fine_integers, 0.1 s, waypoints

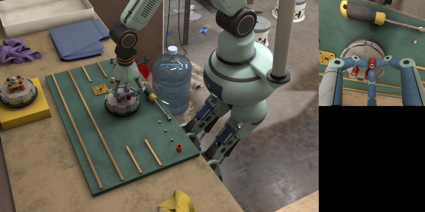R 443 35 87, 0 0 -100, 28 96 0, 21, tips 0 -19 132, 16 9 132, -16 9 131. Base. Camera 785 989 940, -33 -67 -67, -90 44 0
44254,3456,8743,-4418,-31061,3,2101,0,-1874,13218,1603,907,13220,-1592,914,13140,0,0,0

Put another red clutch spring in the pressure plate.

44254,3455,9243,-4422,-31056,4,2635,0,-2073,13218,1803,1007,13220,-1992,1114,13240,-6,3,-2
